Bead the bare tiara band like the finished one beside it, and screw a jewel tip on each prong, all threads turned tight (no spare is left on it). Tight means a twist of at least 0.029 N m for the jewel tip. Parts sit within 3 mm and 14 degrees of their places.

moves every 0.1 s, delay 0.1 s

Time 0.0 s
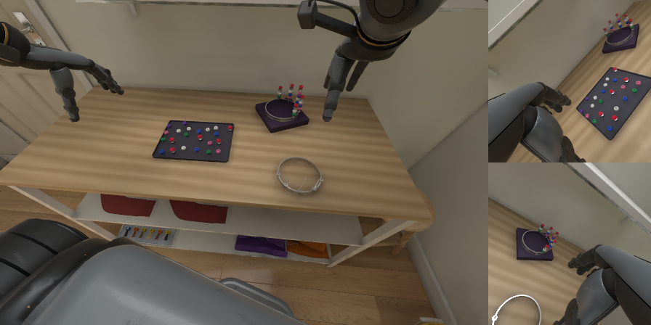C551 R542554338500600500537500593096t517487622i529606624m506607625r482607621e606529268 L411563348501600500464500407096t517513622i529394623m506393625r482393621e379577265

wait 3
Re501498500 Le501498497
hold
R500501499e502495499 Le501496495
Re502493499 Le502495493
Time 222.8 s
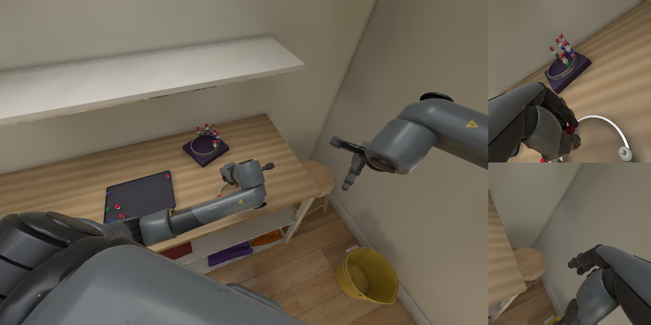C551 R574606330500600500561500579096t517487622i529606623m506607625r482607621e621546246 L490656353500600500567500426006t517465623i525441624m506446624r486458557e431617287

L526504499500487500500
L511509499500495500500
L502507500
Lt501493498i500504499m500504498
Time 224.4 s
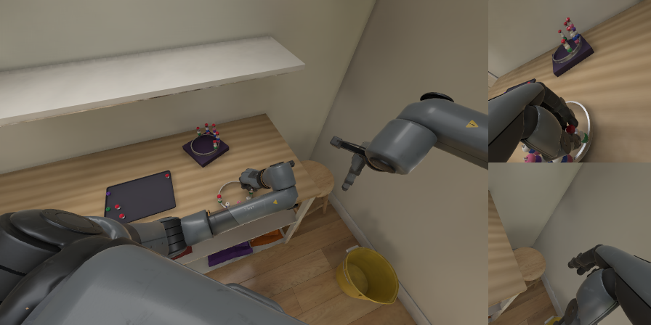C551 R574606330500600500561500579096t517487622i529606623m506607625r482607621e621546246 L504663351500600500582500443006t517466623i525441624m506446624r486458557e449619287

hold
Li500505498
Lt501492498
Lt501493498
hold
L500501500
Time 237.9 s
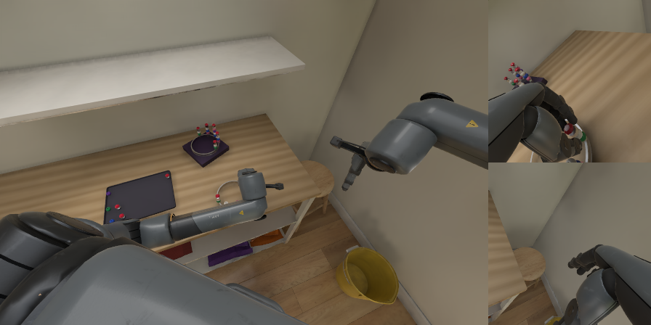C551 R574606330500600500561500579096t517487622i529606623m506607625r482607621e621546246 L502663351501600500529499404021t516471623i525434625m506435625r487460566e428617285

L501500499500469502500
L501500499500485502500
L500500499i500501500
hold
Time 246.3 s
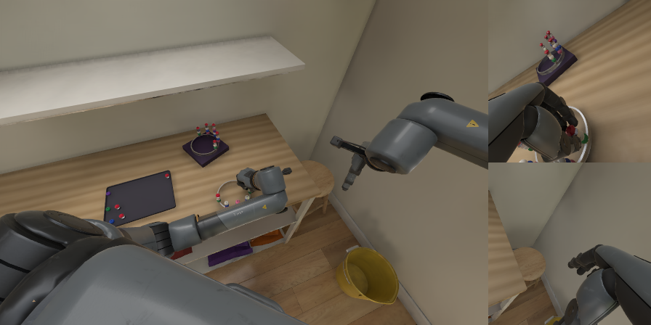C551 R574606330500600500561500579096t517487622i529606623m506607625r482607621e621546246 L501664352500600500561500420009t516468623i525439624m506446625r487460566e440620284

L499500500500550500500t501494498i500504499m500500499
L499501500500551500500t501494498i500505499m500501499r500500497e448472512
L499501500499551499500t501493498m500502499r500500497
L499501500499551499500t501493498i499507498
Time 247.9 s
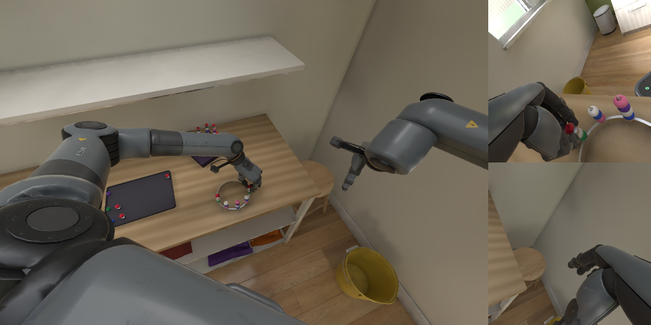C551 R574606330500600500561499579096t517487622i529606623m506607625r482607621e621546246 L502663353500600501411500547005t516464623i525439625m506447623r486458556e418574323

L501501499498544501500
L500500499499535501500t503494499i499509497
L500500499500520501500
hold
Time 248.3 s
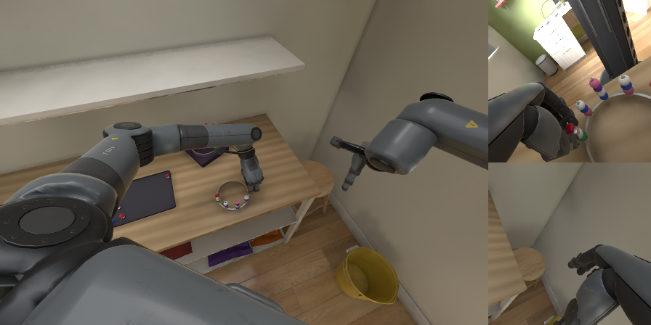C551 R574606330500600500561500579096t517487622i529606623m506607625r482607621e621546246 L503663353501600500458500591005t516465623i525440625m506447623r486458556e434578327

hold
hold
hold
Lt501496499i500504499
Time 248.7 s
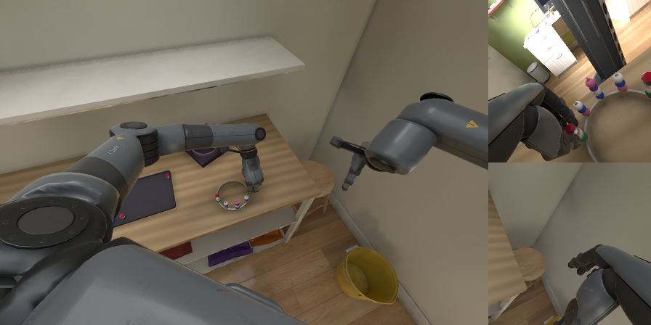C551 R574606330500600500561500579096t517487622i529606623m506607625r482607621e621546246 L503663353500600500463500593005t516465623i525440625m506447623r486458556e436578327

Lt500501500i500501500
Li500499500m500499500
L500500500500498500500t500502500i500498500m500498500
L500502500500485500500t500502500i500498500m500497500e488498498
L500503500500469500500t500503500i500497500m500496500
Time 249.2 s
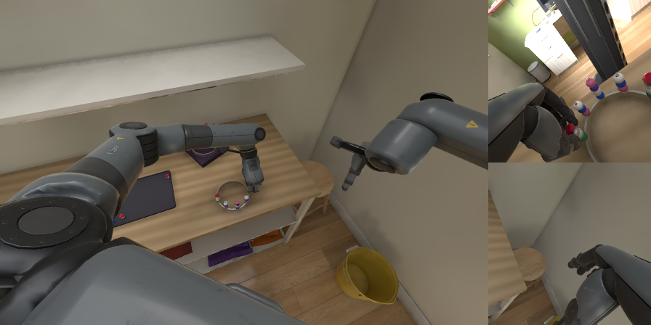C551 R574606330500600500561500579096t517487622i529606623m506607625r482607621e621546246 L503663353500600500459500591009t516467623i525438625m506446623r486458556e435578327

L499501500500455499500t501505500i500496500m500491501r500501504
L499500500501448499500t501503500i500498499m500491501r500502506e456491487
L499499500501452499500m500493501r500502508
L499499500500459499500m500497501
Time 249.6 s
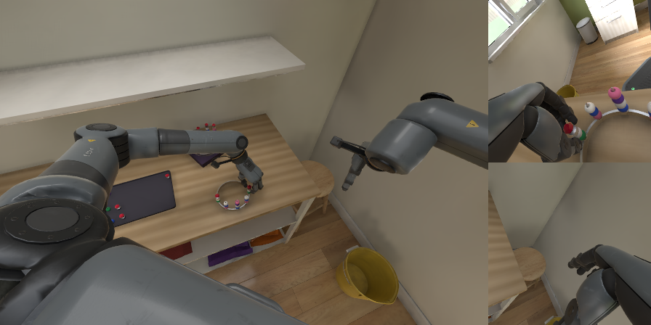C551 R574606330500600500561500579096t517487622i529606623m506607625r482607621e621546246 L503664353499600500411499545019t517471623i525435625m506437623r487459561e421576323

L500499500500462499500r500500504
L501499499500464499500e479501486
L502499497500467498500r500500502
L502499497501468498500m500499500e482532470
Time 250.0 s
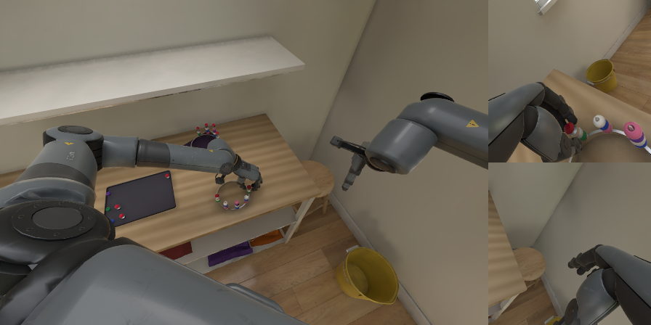C551 R574606330500600500561500579096t517487622i529606623m506607625r482607621e621546246 L502664353499600499400499490020t517471623i525435624m506435624r487460566e410573318

L502498498501465499500
L500499499501458500500
L501498500501453500500
L501498501501447500500
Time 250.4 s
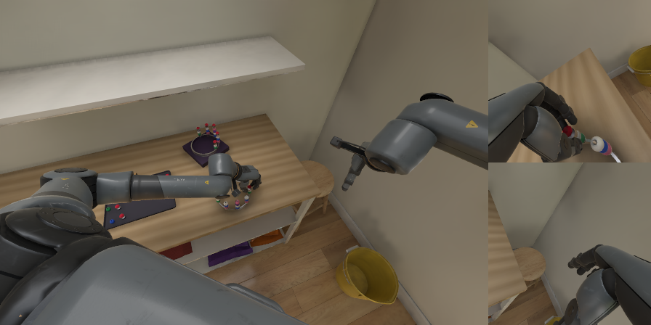C551 R574606330500600500561500579096t517487622i529606623m506607625r482607621e621546246 L502664352500600498422499437020t517471623i525435624m506435624r487460567e405590304

L500498501502443500500
L500498501502442501500e542544471
L500499500501442501500
L501499500501442500500e558529487
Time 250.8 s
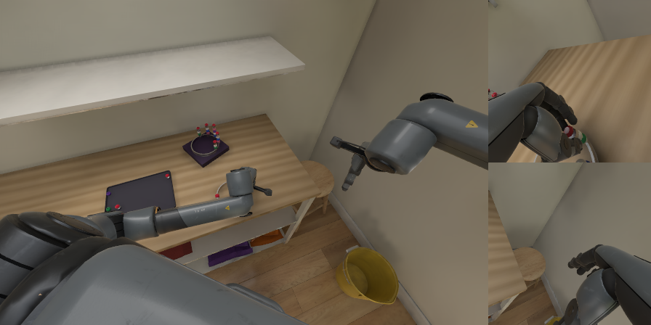C551 R574606330500600500561500579096t517487622i529606623m506607625r482607621e621546246 L502664353501600499495499400020t517471623i525435624m506435624r487460567e417611288

L501499499501443501500
L501498499500451501500
L502499498500461501500e543503502
L501500499500477501500
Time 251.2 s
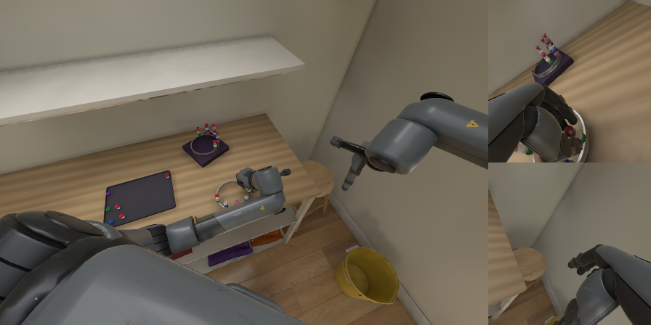C551 R574606330500600500561500579096t517487622i529606623m506607625r482607621e621546246 L501664352501600500567499426020t517471623i525435624m506435624r487460567e441620283

L500499500
hold
hold
L499499500t500498500i500501500m500502500
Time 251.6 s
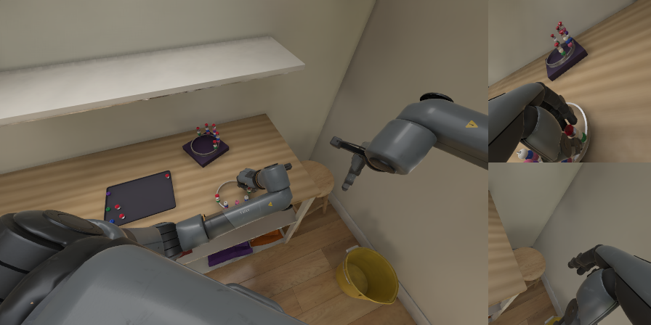C551 R574606330500600500561500579096t517487622i529606623m506607625r482607621e621546246 L502664352500600500577500436020t517471623i525435624m506435624r487460567e447620284

L498499501t500496500i500503500m500504500
L498500500t500496500m500504500
L499501500t500496500i500503500m500505500
Lt500496500i500504500m500505500
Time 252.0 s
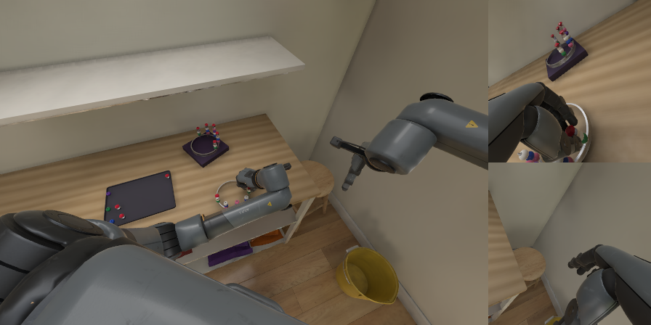C551 R574607330500600500561500579096t517487622i529606623m506607625r482607621e621546246 L501664352500600500576500436014t517468623i525438624m506438624r487460567e446620284

Lt500496500m500505500
Lt500501500i500504500m500505500
L500500500500502500500t500502500i500499500m500505500
L499501500500514500500t500497499i500501499m500501499
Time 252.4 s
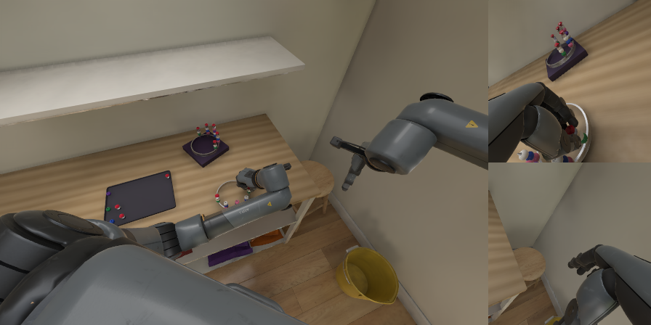C551 R574606330500600500561500579096t517487622i529606623m506607625r482607621e621546246 L501664352500600500576500435009t517467624i525440625m506443625r487460567e446620284

L499501500500528500500t501491498i500502499m500501499r500500498e467496504
L499501500500540500500t501489497i500503499m500500499r500500497
L499501501500549500500m500502499
L499501501500552500500t501491497i500504499m500503498r500500497e445478510
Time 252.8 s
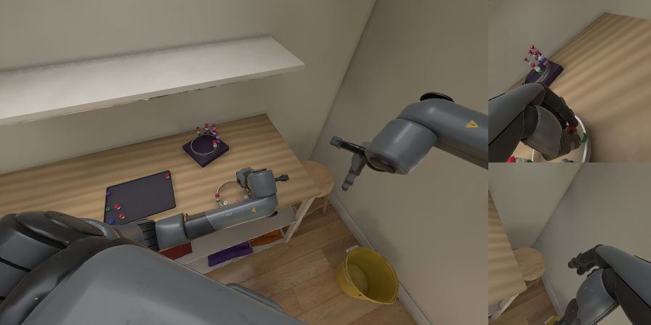C551 R574606330500600500561500579096t517487622i529606623m506607625r482607621e621546246 L501664353500600500538500407007t517465623i525440624m506444624r487460565e434618285

L499502501499552500500t501491497i500505499m500504498r500500497
L499502501499552500500
L500502501500552500500r500500497e462460523
L500502500499552499500
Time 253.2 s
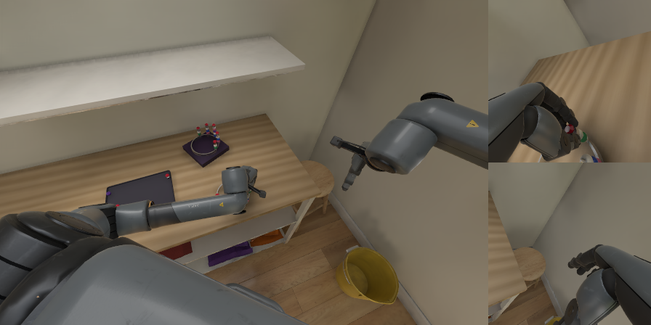C551 R574606330500600500561499579096t517487622i529606623m506607625r482607621e621546246 L501664353499600500460500408006t517465623i525440624m506444624r487460561e413607291

L501502500499551499500
L501502500499545499500t500491498r500499497
L499502501499539500500
L499503501499536500500
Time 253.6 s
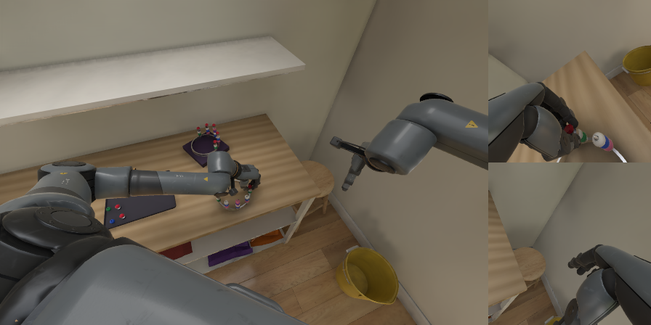C551 R575606330500600500561499579096t517487622i529606623m506607625r482607621e621546246 L502663353500600500409500458006t517465623i525441624m506444624r487459558e404587306

L499503502499534501500e518467531
L498503503499533501500m500503499r500499499
L499503502499534501500
L500503501499540501500
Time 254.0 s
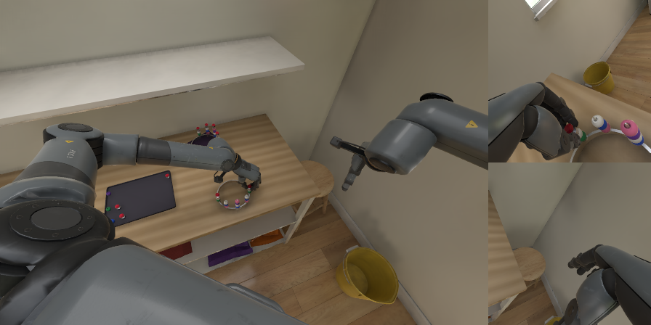C551 R574606330500600500561499579096t517487622i529606623m506607625r482607621e621546246 L502663354499600500400499508006t517464623i525440625m506444624r487458557e410572319

L501502501499547500500
L501502500499551500500
L501502499499551501500
L501502499499545501500
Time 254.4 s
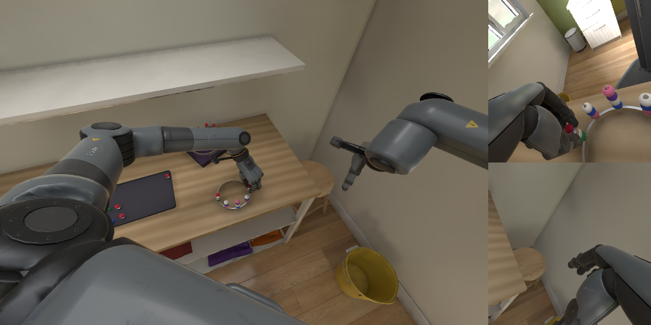C551 R574606330500600500561499579096t517487622i529606623m506607625r482607621e621546246 L503663353500600501430500571006t517464623i525440624m506444624r487458556e423576324

L500502498499537501500
L500501498499523501500
hold
hold
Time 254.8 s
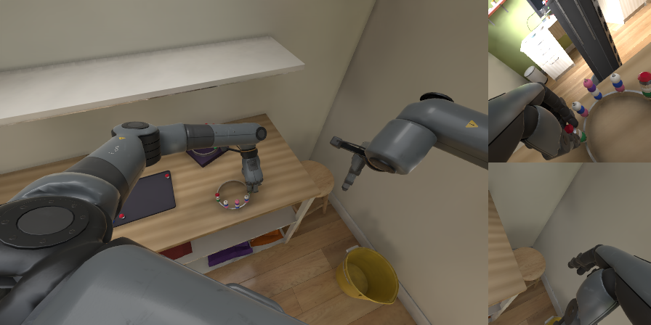C551 R574606330500600500561500579096t517487622i529606623m506607625r482607621e621546246 L503663353500600500468500595006t516465623i525441624m506444624r487458556e436578327

Lt501493498m500502500r500499500
Lt500497499i500502499m500501499
L500501500t500501500i500499500m500499500r500501500
L500501500500498500500t500501500r500501500
L500502500500486500500t500502500i500498500m500498500e489497499
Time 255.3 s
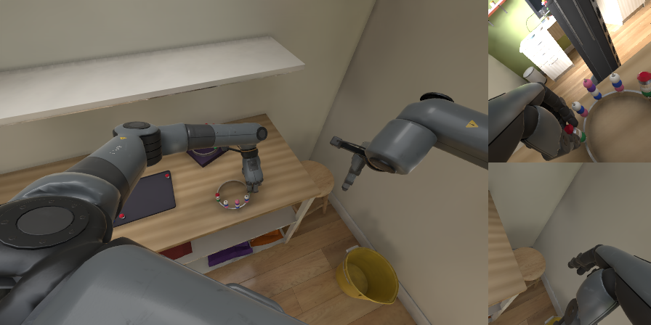C551 R574606330500600500561500579096t517487622i529606623m506607625r482607621e621546246 L503663353500600500468500595008t516466624i525440624m506443624r486458556e437578328

L500503500500471500500t500502500i500497500m500497500
L499502501501459500500t500505500i500495500m500493500r500500501
L499500501501451500500i500495500r500501505e458493488
L499500500500450499500i500497500
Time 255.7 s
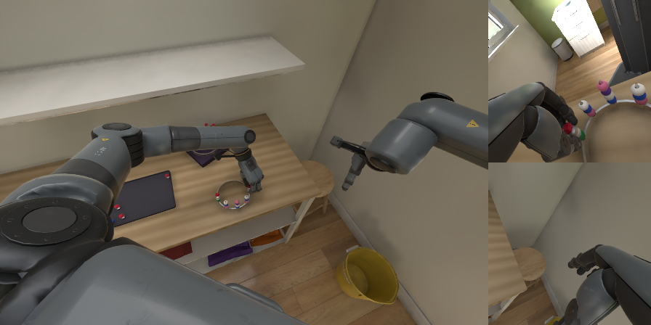C551 R574606330500600500561500579096t517487622i529606623m506607625r482607621e621546245 L502664353499600500427499569016t516469624i525436624m506438624r487458557e428577325

L499500500500451499500t501501500i500500501r500501505
L499499500501457499500i500501500r500501506
L501498499501464499500
L501499499500467499500e481510483
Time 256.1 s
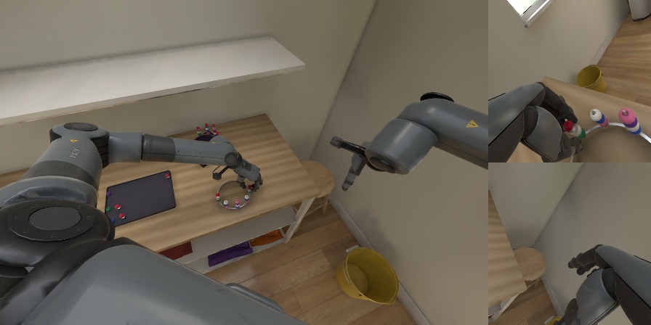C551 R574606330500600500561500579096t517487622i529606623m506607625r482607621e621546246 L502664354498600500400498506020t517471624i525434625m506435624r487460564e413573320

L502499497500466498500e480532470
L502499498501464499500r500500501
L500499500501462499500
L501499500501457499500
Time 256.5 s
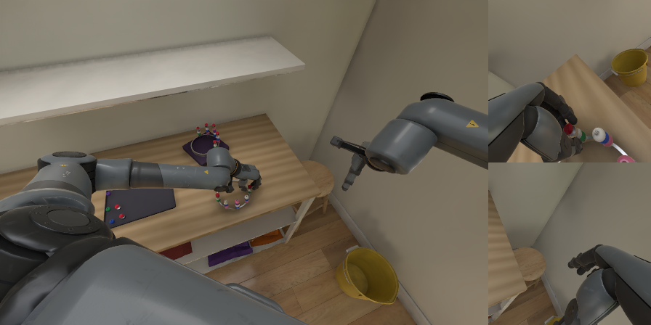C551 R574606330500600500561500579096t517487622i529606623m506607625r482607621e621546246 L502664353499600499411499455020t517471624i525435624m506435624r487460566e405583309

L500499501501450500500
L499498501502447501500
L499498501502446501500
L500498501501446501500e543537478
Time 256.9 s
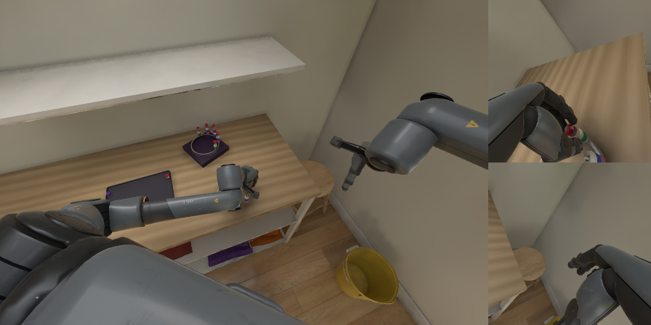C551 R574606330500600500561500579096t517487622i529606623m506607625r482607621e621546246 L501664353500600499464499407020t517471624i525435624m506435624r487460567e409604292

L500499500501447501500
L500499500501447501500e555524490
L501499499501447501500
L501499499500453501500
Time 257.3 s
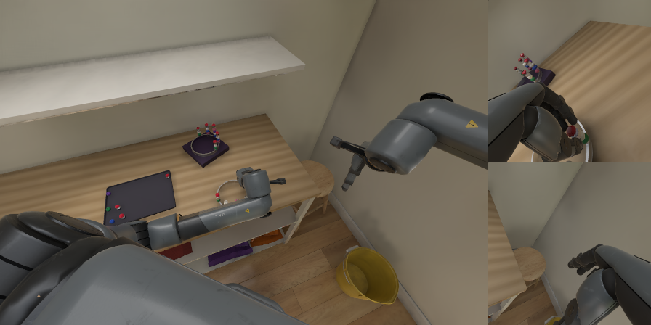C551 R574606330500600500561500579096t517487622i529606623m506607625r482607621e621546246 L501664353501600500543499410020t517471624i525435624m506435624r487460567e430617285

L501499498500461501500e542503502
L500499498500476501500
L500500499500491501500
hold
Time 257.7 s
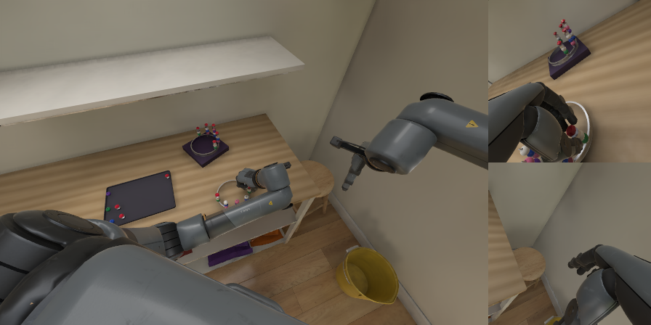C551 R574606330500600500561500579096t517487622i529606623m506607625r482607621e621546246 L501664352500600500580500440020t517471624i525435624m506435624r487460567e447620284

hold
L500499501t500498500i500501500m500501500
L501499502t500495500i500504500m500504500
hold
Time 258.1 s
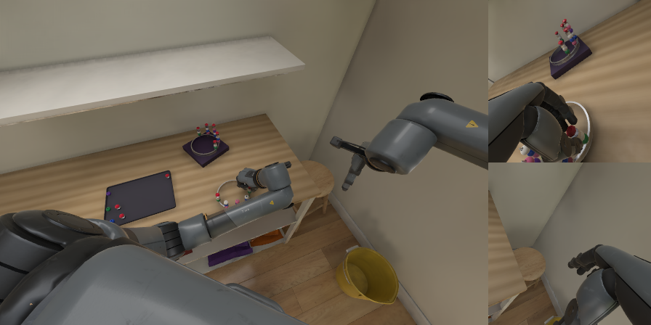C551 R574606330500600500561500579096t517487622i529606623m506607625r482607621e621546246 L501664352500600500580500440019t517471624i525435624m506436624r487460567e448620284

Lt500495500i500505500m500504500
L500500500t499500500i500505500m500504500
Lt500501500i500505500m500504500
Li500501500m500504501
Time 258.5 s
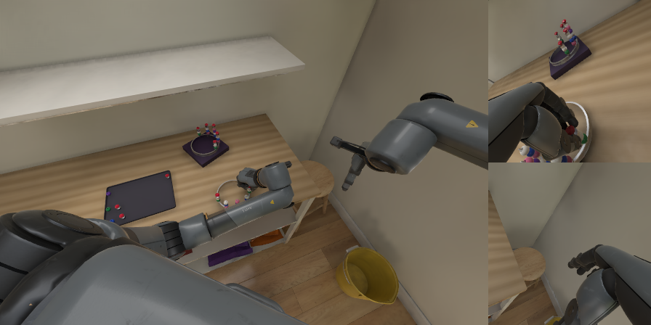C551 R574606330500600500561500579096t517487622i529606623m506607625r482607621e621546246 L501664353500600500580500440010t517467624i525440625m506441624r487460567e449620285

Li500499500m500504501
Lt500499500i500501500m500499500
L500501499500502500500t500494498i500504499m500501498r500500499
L500501500500515500500r500500497
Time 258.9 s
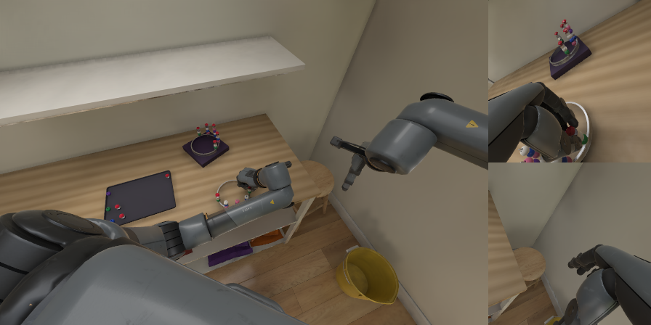C551 R574606330500600500561500579096t517487622i529606623m506607625r482607621e621546246 L501664352500600500580500439010t517468624i525441625m506443625r487460567e449620285

L500502500500529500500t500495499m500502499e466497504
L499502500500541500500r500500497
L499501500499550500500
L499502500499553500500t501495499r500499498e444479509
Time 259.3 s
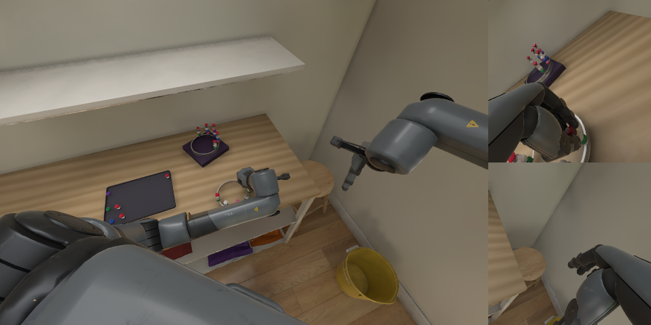C551 R574606330500600500561500579096t517487622i529606623m506607625r482607621e621546246 L501664353499600500541500409008t516467624i524442625m506443624r487460563e436618286

L500502500499553500500
L499502500499553499500t501494499r500499498
L499502500499553499500r500499498e459460522
L500502500500554499500
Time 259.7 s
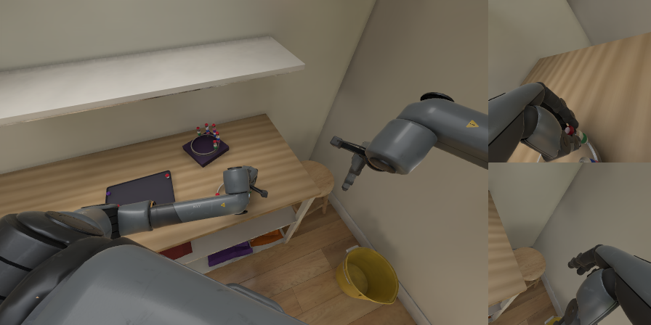C551 R574606330500600500561500579096t517487622i529606623m506607625r482607621e621546246 L502664353499600500462499408008t516467624i524442625m506443624r487459561e413607291

L500503500499552500500i500504499
L499502501499545500500
L499502502499536499500
L499502502499520499500
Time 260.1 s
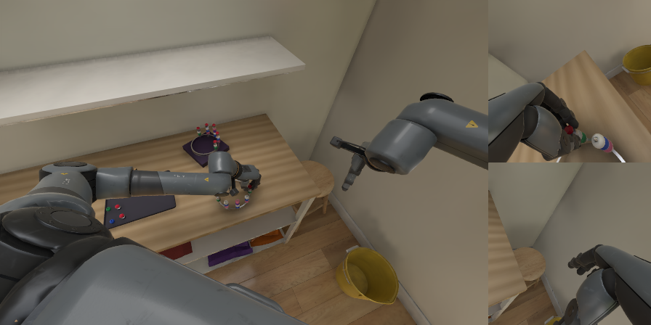C551 R574606330500600500561499579096t517487622i529606623m506607625r482607621e621546246 L502664353499600500410499457007t517467624i524442625m506443624r487458560e405587306

hold
hold
hold
Lt501491497i500506498m500503499
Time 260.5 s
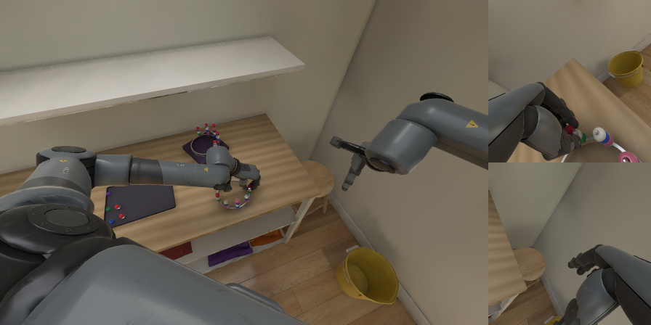C551 R574606330500600500561500579096t517487622i529606623m506607625r482607621e621546246 L502663353500600500406500467007t517466624i524442625m506443624r487458560e405581311

L500504500t502486495i499508497m500506498r500500499
L499505500t502484495i499509497r500499498
L499505500500502500500r500499497
L499505500500509501500
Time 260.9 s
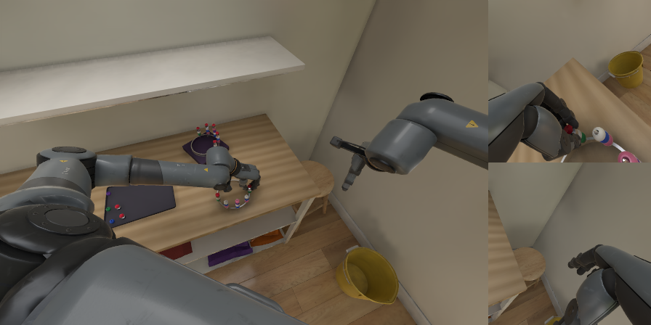C551 R574606330500600500561499579096t517487622i529606623m506607625r482607621e621546246 L502664354501600500405501468006t517465623i524443625m506444624r487458559e405581311

L499505501499517501500
L498506501499524501500
L498506502500529502500
L498505502500531502500e520499514
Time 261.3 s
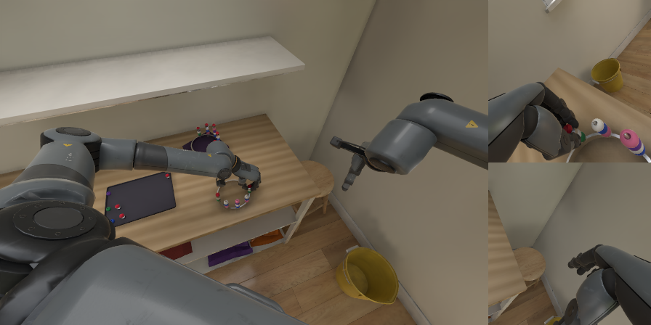C551 R574606330500600500561499579096t517487622i529606623m506607625r482607621e621546246 L502664354500600501400500496005t518465623i524442625m506444624r486457557e409574317

L499504501499532501500e520509509
L499504500498533500500t499487495i499511496r500500499
L499504500499532501500
L500504500499528501500
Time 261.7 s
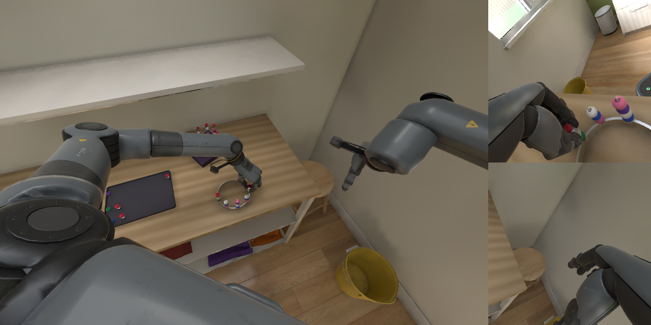C551 R574606330500600500561499579096t517487622i529606623m506607625r482607621e621546246 L502664353501600500410500543005t518465623i525441625m506445624r486457557e417574322

L500504500499522501500
L499504500499513501500
hold
hold
